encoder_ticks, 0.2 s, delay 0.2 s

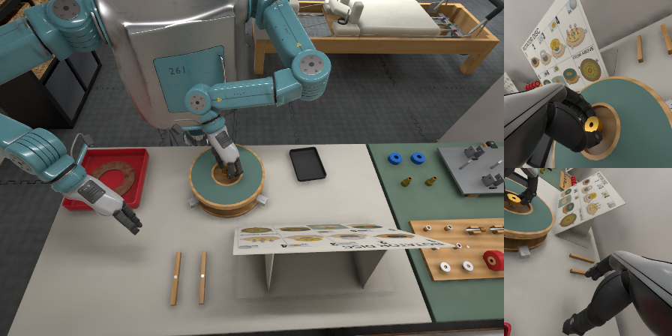R joints 70 77 -75 121 72 -48 13, 440 -286 144, 0 0 -100, 83 56 0, 84, tips 15 -3 124, 21 93 128, 4 98 125. L joints 84 6 -104 115 46 -106 132, 378 4 94, 0 -1 -100, -93 -38 0, 24, tips 15 -28 124, 24 -67 125, 6 -67 125. Torso joints 347. Base. Camera 789 -115 736, -50 25 -83, 40 92 3
2843,2925,1192,3426,2865,1505,2197,84,15,-3,124,21,93,128,4,98,125,3005,2119,864,3356,2570,838,3549,24,15,-28,124,24,-67,125,6,-67,125,347,0,0,2048

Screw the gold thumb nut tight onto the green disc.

2843,2925,1192,3427,2865,1505,2197,84,15,-4,124,21,97,126,4,98,125,2999,2118,857,3351,2561,843,3549,9,16,-38,121,23,-61,124,6,-62,123,347,0,0,2048
